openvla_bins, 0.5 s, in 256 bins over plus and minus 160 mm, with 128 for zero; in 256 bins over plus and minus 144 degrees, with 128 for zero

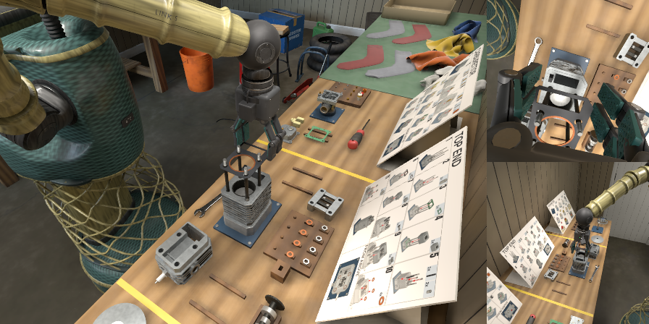R 34 -42 712, 4 75 66, 83 34 -43, 77. Base. Camera 655, -4 -75 -66

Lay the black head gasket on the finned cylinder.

131 165 160 128 128 128 146 128 128 128
